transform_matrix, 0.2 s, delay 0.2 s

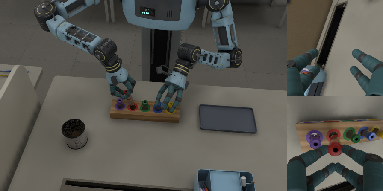R 423 -73 131, 9 33 -94, -13 94 32, 18, tips 19 -17 129, 19 17 130, -19 5 125, -19 -5 125. L 503 98 192, 77 -28 -58, -64 -39 -66, 60, tips 18 38 131, 19 -38 131, -19 -38 131, -19 38 131. Base. Camera 1200 158 1052, -64 -13 -75, -20 98 0
right matrix: -0.987 -0.128 0.094 0.423 -0.091 0.940 0.330 -0.073 -0.130 0.317 -0.939 0.131; gripper: 0.018; thumb: 0.019 -0.017 0.129; index: 0.019 0.017 0.130; middle: -0.019 0.005 0.125; ring: -0.019 -0.005 0.125
left matrix: 0.038 -0.638 0.769 0.503 -0.878 -0.389 -0.279 0.098 0.477 -0.664 -0.575 0.192; gripper: 0.060; thumb: 0.018 0.038 0.131; index: 0.019 -0.038 0.131; middle: -0.019 -0.038 0.131; ring: -0.019 0.038 0.131
base: 0.000 0.000 0.000

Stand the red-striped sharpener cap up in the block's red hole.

right matrix: -0.989 -0.129 0.069 0.425 -0.097 0.931 0.351 -0.068 -0.109 0.341 -0.934 0.116; gripper: 0.003; thumb: 0.019 0.016 0.111; index: 0.019 -0.030 0.089; middle: -0.019 -0.027 0.098; ring: -0.019 0.027 0.098
